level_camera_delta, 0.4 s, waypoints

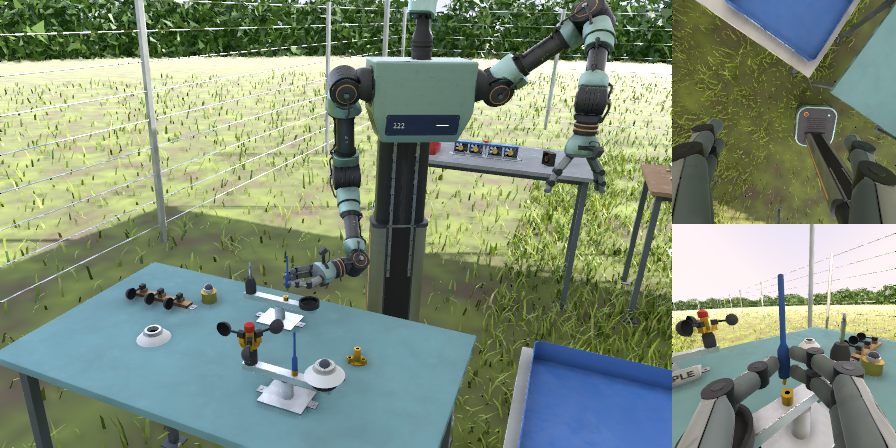R -124 749 1446, -85 2 -52, -52 -1 85, 8, tips 0 -13 145, 12 13 146, -12 12 146. L 661 433 1421, 0 100 0, -99 0 -10, 126, tips 0 75 145, 12 -74 147, -12 -74 147. Base. Camera 885, 1 36 93, 100 -2 0

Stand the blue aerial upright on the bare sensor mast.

R495505500501500500492t500513495i500491496m500491496 L500500500500500500500 B500500500
